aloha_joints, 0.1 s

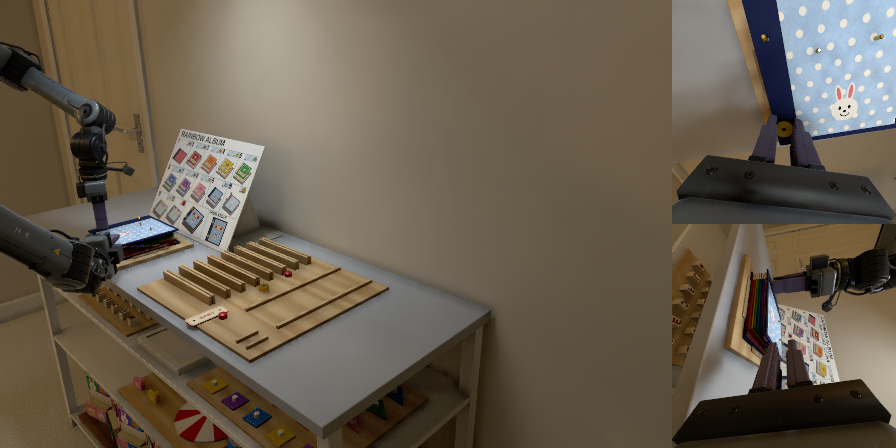R joints -23 22 -22 79 -28 38 79, 299 -89 84, 64 77 -5, -1 7 100, 13. L joints 53 27 -97 92 -66 -33 -51, 352 109 72, 0 1 -100, -36 -93 -1, 22. Torso joints 632. Base. Camera -158 -1316 555, 66 67 -34, 71 -70 -1
[0.932, 0.463, -1.699, 1.598, -1.144, -0.577, -0.896, 0.23, -0.394, 0.380, -0.376, 1.382, -0.491, 0.655, 1.374, 0.14, 0.632, 0.000, 0.000, 0.000]

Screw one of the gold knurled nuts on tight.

[0.979, 0.450, -1.767, 1.605, -1.112, -0.546, -1.195, 0.21, -0.395, 0.381, -0.375, 1.383, -0.491, 0.655, 1.375, 0.14, 0.632, 0.000, 0.000, 0.000]
